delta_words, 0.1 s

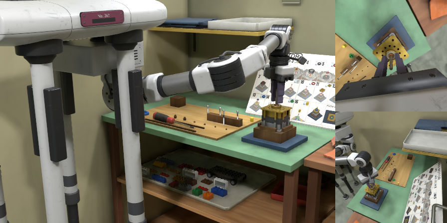R 375 370 1463, -1 100 0, 36 0 -93, 23. Base. Camera 1309, -1 27 96, 100 2 0

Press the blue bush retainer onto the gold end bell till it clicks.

R left 3 up 40 away 2 tipaway 0 B500500500
